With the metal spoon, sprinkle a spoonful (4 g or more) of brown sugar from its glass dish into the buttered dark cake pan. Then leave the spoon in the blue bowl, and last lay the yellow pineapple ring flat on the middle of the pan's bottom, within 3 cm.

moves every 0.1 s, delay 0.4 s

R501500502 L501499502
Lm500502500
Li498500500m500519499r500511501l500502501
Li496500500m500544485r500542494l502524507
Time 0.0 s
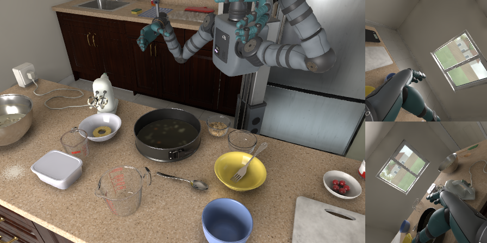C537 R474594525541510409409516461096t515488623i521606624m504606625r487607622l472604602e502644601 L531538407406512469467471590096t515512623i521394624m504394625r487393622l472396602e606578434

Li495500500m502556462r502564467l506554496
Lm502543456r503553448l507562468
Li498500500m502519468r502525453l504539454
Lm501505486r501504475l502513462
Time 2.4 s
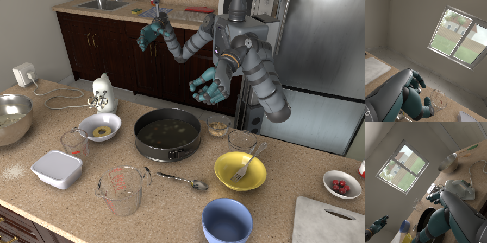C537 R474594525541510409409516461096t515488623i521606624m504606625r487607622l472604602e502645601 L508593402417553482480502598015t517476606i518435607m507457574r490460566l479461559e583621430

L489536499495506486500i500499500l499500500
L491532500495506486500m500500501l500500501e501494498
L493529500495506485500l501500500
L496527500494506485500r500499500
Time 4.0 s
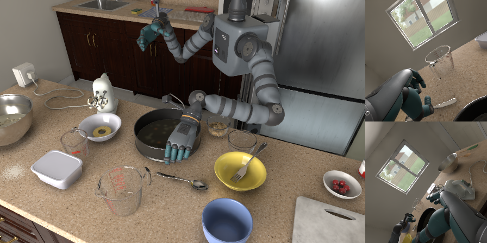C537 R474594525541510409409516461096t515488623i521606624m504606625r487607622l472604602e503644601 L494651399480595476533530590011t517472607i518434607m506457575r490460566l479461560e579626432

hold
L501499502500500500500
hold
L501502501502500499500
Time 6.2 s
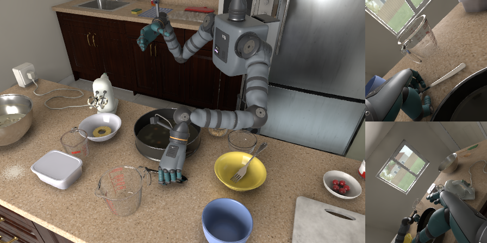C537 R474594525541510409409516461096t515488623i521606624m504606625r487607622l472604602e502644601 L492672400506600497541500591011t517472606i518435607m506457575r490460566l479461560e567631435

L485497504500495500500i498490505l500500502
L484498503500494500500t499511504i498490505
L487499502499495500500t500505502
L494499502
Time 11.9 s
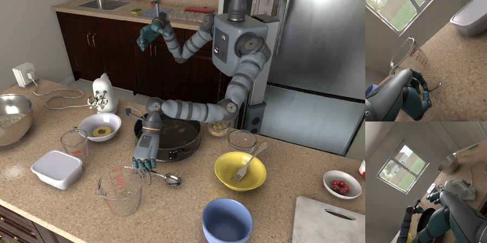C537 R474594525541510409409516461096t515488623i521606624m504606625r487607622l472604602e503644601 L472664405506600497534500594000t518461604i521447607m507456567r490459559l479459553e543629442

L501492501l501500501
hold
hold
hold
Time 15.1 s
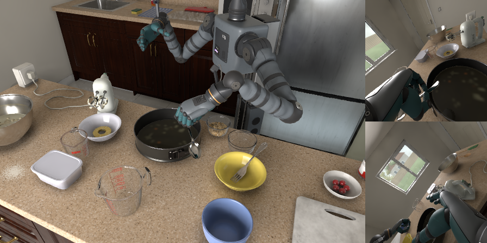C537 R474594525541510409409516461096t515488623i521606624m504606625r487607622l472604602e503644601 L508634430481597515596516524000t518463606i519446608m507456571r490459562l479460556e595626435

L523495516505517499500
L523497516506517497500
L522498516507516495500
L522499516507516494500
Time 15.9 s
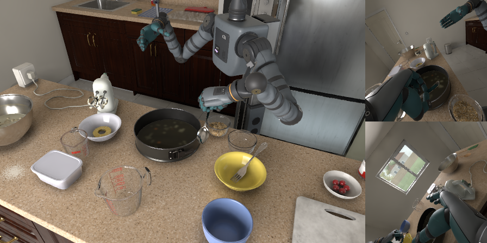C537 R474594525541510409409516461096t515488623i521606624m504606625r487607622l472604602e503644601 L528628444492593535595518476000t518463606i519446608m507456571r490459562l479460556e599632440

L522500517507516494500e509486497
L522500517507516494500e509486497
L522500518507516494500e507486497
L522500518506516494500e504491498
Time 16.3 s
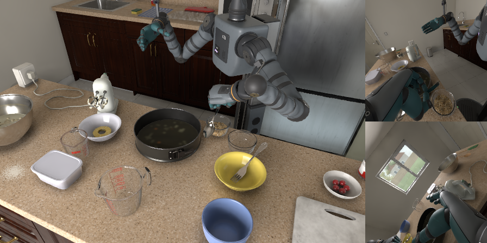C537 R474594525541510409409516461096t515488623i521606624m504606625r487607622l472604602e502644601 L539628451511589544588512454000t518463606i519446608m507456571r490459562l479460556e602626438

L523500517506516494500e501495498
L523500517507516494500e503493498
L521500517507515494500e504489498
L520500517506514495500e502490498
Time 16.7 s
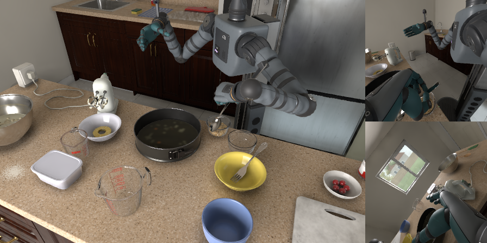C537 R474594525541510409409516461096t515488623i521606624m504606625r487607622l472604602e502644601 L550628458530582548575511435000t518463606i519446608m507456571r490459562l479460556e606621437

L518500515505513496500e502496499
L515500512504510496500
L510499508502507497500
L506500506502504498500
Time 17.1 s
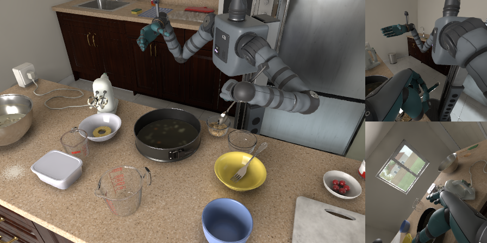C537 R474594525541510409409516461096t515488623i521606624m504606625r487607622l472604602e502644601 L560628465549574547558512420000t518463606i519446608m507456571r490459562l479460556e608618437

L503500503501502499500
hold
hold
hold
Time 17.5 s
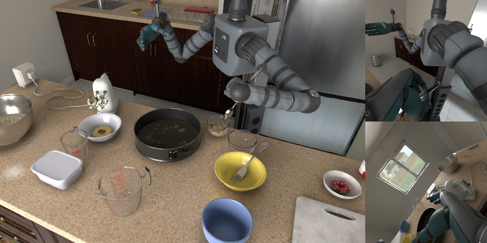C537 R474594525541510409409516461096t515488623i521606624m504606625r487607622l472604602e502644601 L566628470559569543547514413000t518463606i519446608m507456571r490459562l479460556e608617437

L498503501501500499500
L494508501501501496500
L491513500502501494500
L489517499502501494500
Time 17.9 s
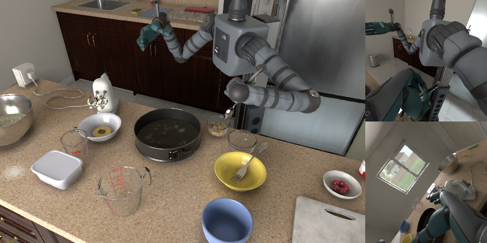C537 R474594525541510409409516461096t515488623i521606624m504606625r487607622l472604602e502644601 L566628470560568543546514413000t518463606i519446608m507456571r490459562l479460556e608616437

L492517499
L496516500499500501500
L498514501498500505500
L500512501498500508500
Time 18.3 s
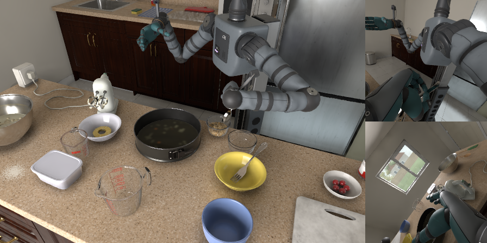C537 R474594525541510409409516461096t515488623i521606624m504606625r487607622l472604602e502644601 L563632470565562544546514412000t518463606i519446608m507456571r490459562l479460556e606613434

L502512502497500510500
L503512502496500511500
L503511502496500512500e510512510
L502511501497500512500e510510510
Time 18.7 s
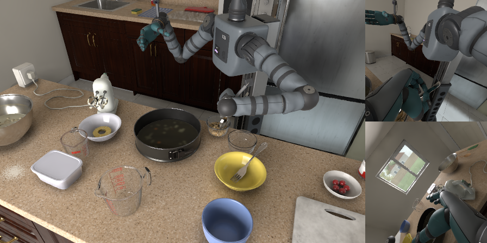C537 R474594525541510409409516461096t515488623i521606624m504606625r487607622l472604602e502644601 L561639469564564543545514412000t517463606i519447608m507456571r490459562l479460556e603610432

L502511501497500511500e510507509
L502511501497500511500e510503508
L502510502497500512500e511505510
L503508502496500512500
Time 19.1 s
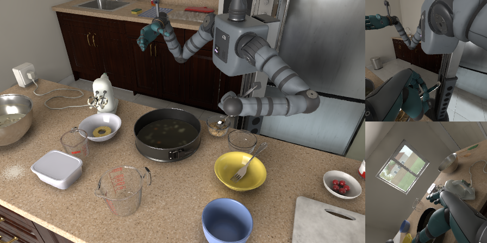C537 R474594525541510409409516461096t515488623i521606624m504606625r487607622l472604602e502644601 L561645469551576539542517411000t518463606i519447608m507456571r490459562l479460556e607616436

L505506502496500513500
L506505503496500513500
L506505503496500513500
L506505503496500514500
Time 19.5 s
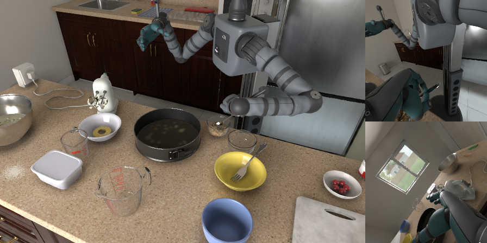C537 R474594525541510409409516461096t515488623i521606624m504606625r487607622l472604602e503644601 L561651469537586535539520410000t518463606i519447608m507456571r490459562l479460556e612619441

L506505502496500514500
L505505502496500514500
L505504502496500514500
L505503502496500513500
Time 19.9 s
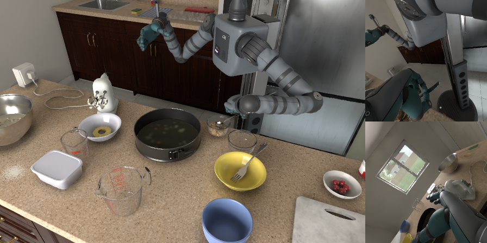C537 R474594525541510409409516461096t515488623i521606624m504606625r487607622l472604602e502644601 L563653470518594530535522409000t518463606i519447608m507456571r490459562l479460556e619626450

L504502502496501513500e511501520
L503501502496501514500e513495519
L503497502496500514500
L504495502496500513500
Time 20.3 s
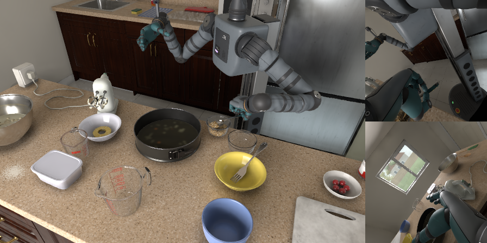C537 R474594525541510409409516461096t515488623i521606624m504606625r487607622l472604602e502644601 L564656470497597524530524408000t518463606i519447608m507456571r490459562l479460556e624631462

L504494502497500510500
L503494502498500506500
L502497501499500503500
hold
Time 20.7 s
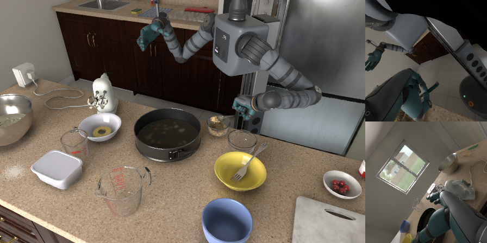C537 R474594525541510409409516461096t515488623i521606624m504606625r487607622l472604602e502644601 L564655470477596518525524406000t518463606i519447608m507456571r490459562l479460556e628631471

hold
hold
hold
hold
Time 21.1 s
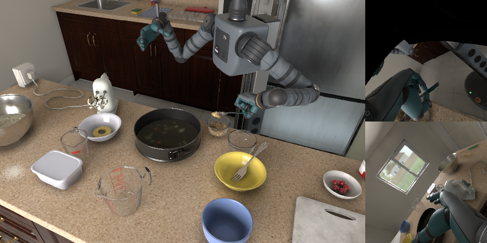C537 R474594525541510409409516461096t515488623i521606624m504606625r487607622l472604602e502644601 L565653470469594516523523406000t518463606i519446608m507456571r490459562l479460556e629633477

hold
L496498500
L491496500
L484495500
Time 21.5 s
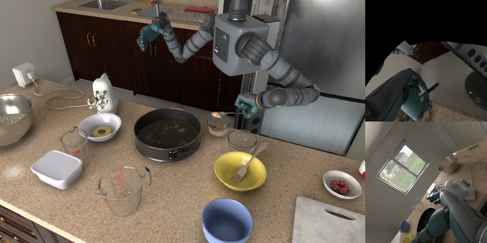C537 R474594525541510409409516461096t515488623i521606624m504606625r487607622l472604602e502644601 L565654470469594516523524406000t518463606i519447608m507456571r490459562l479460556e629633477

L477493500500500499500
L472492499
L470491499500500499500e484494463
L471490500501499498500
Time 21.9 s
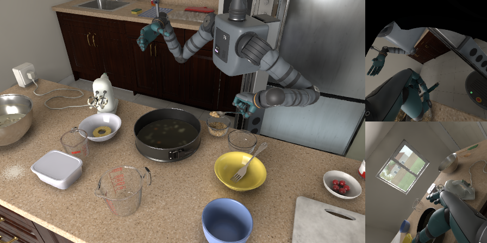C537 R474594525541510409409516461096t515488623i521606624m504606625r487607622l472604602e502644601 L562652470469594516523524406000t518463606i519447608m507456571r490459562l479460556e628633474

L474489501502498497500
L479487501503496494500
L484485502505494492500
L488485504508493491500
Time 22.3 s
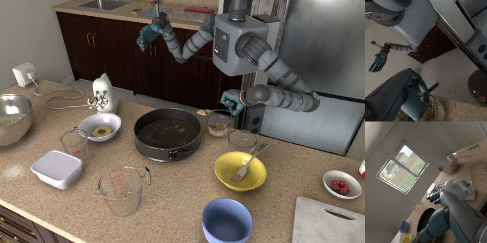C537 R474594525541510409409516461096t515488623i521606624m504606625r487607622l472604602e502644601 L549649470472595516523523406000t518463606i519447608m507456571r490459562l479460556e622632460

L492485505509493489500
L493484505510492488500
L493484505510492488500
L493484505509492488500
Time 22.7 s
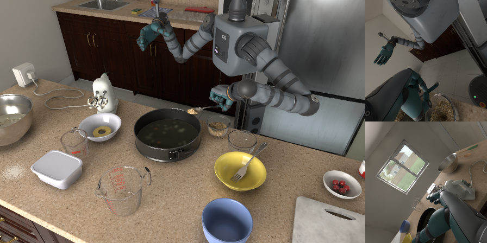C537 R474594525541510409409516461096t515488623i521606624m504606625r487607622l472604602e502644601 L540643470481596521532526409000t518463606i519447608m507456571r490459562l479460556e614626446

L493484504509492488500
L492485502510492489500
L491487499511492490500
L490488495511491491500
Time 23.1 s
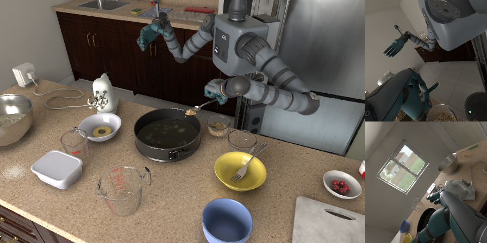C537 R474594525541510409409516461096t515488623i521606624m504606625r487607622l472604602e502644601 L537636473497594534548531418000t518463606i519446608m507456571r490459562l479460556e610620439

L489489492512491492500e495488494
L489490490512491492500
L489491489512491492500
L488490489512490492500
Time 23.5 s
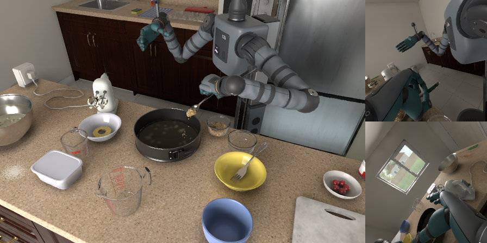C537 R474594525541510409409516461096t515488623i521606624m504606625r487607622l472604602e502644601 L533630473507587549564534430000t518463606i519446608m507456571r490459562l479460556e606615435

L488490489512491492500
L489491488513491493500
L489493486513490494500
L489494484513491495500
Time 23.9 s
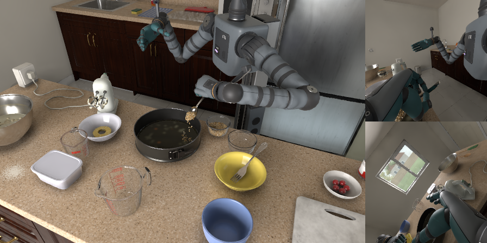C537 R474594525541510409409516461096t515488623i521606624m504606625r487607622l472604602e503644601 L528625469510575566577536447000t518463606i519446608m507456571r490459562l479460556e604611432

L490495483513491495500e495501498
L490496482513490496500e495506499
L490496482514490496500e496508500
L490496483514491496500e495508500
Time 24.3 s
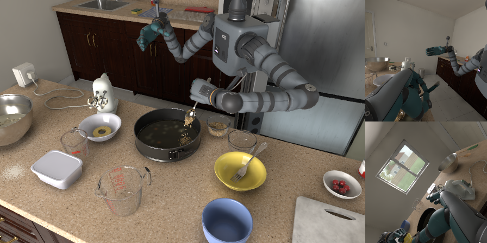C537 R474594525541510409409516461096t515488623i521606624m504606625r487607622l472604602e503644601 L522621463507559581587536467000t518463606i519447608m507456571r490459562l479460556e602608431

L491496484513492496500e494512501
L493497487510493497500e495511501
L495497492508495498500e497507501
L497498496505497499500e497507501
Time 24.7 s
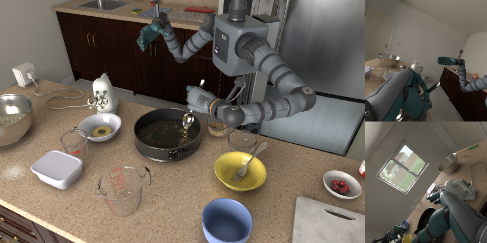C537 R474594525541510409409516461096t515488623i521606624m504606625r487607622l472604602e502644601 L517618454498540592593534488000t518463606i519447608m507456571r490459562l479460556e601610431

Le497506501
hold
hold
L501499502
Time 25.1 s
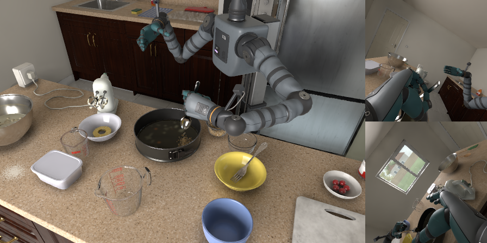C537 R474594525541510409409516461096t515488623i521606624m504606625r487607622l472604602e502644601 L513617449490526596595531501000t518463606i519447608m507456571r490459562l479460556e599615431

hold
hold
hold
L501499502500500499500
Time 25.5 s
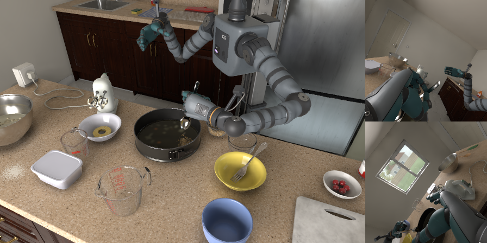C537 R474594525541510409409516461096t515488623i521606624m504606625r487607622l472604602e502644601 L513617449490525596595531502000t518463606i519447608m507456571r490459562l479460556e598616432

hold
L502499502
hold
L501499502
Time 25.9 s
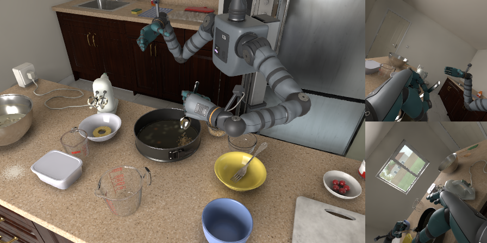C537 R474594525541510409409516461096t515488623i521606624m504606625r487607622l472604602e502644601 L513617449490526596595531502000t518463606i519447608m507456571r490459562l479460556e598616432

hold
L501499501
L502499496498498500500e500503501
L503500490497496500500e500506502
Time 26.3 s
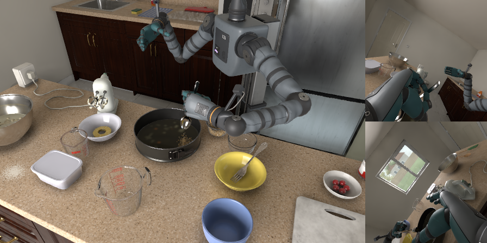C537 R474594525541510409409516461096t515488623i521606624m504606625r487607622l472604602e502644601 L513617449490526596595530502000t518463606i519447608m507456571r490459562l479460556e599616432

L505500481495493499500e501507503
L506500472493491498500e500509504
L507501465491488497500e498509503
L507501460490486497500
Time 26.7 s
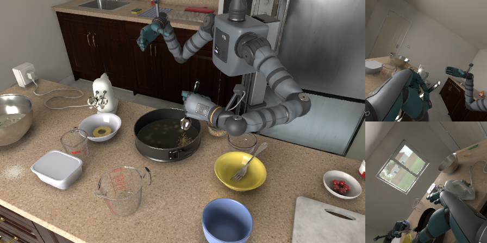C537 R474594525541510409409516461096t515488623i521606624m504606625r487607622l472604602e502644601 L513617447488527595595530503000t518463606i519447608m507456571r490459562l479460556e599617432

L507500458490486497500
L507500458489486497500
L507501458489486497500
L507501458489486497500
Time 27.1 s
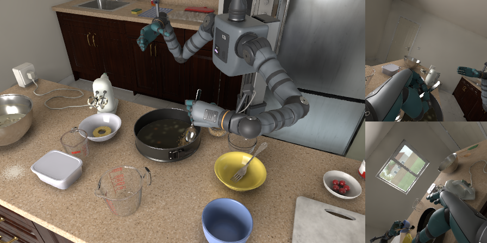C537 R474594525541510409409516461096t515488623i521606624m504606625r487607622l472604602e502644601 L515618432474538589595528515000t518463606i519447608m507456571r490459562l479460556e599621434

L507500458489486497500
L506500459489485497500e500486495
L506501459489485497500e499486495
L506502459489486497500e496487495
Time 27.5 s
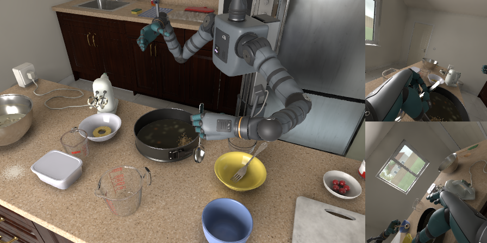C537 R474594525541510409409516461096t515488623i521606624m504606625r487607622l472604602e503644601 L517619412458553574591527532000t518463606i519447608m507456571r490459562l479460556e599617432

L506503460489486498500e496487495
L506506463491487498500e496488496
L506513469494490498500e492490494
L505520474497492499500
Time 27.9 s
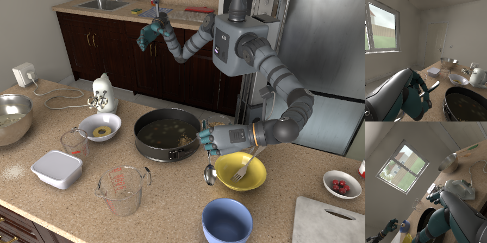C537 R474594525541510409409516461096t515488623i521606624m504606625r487607622l472604602e502644601 L519620392447565554583530547000t518463606i519446608m507456571r490459562l479460556e599612431

L505525481500495500500
L505526488501498501500
L504526494501499501500
L502526498
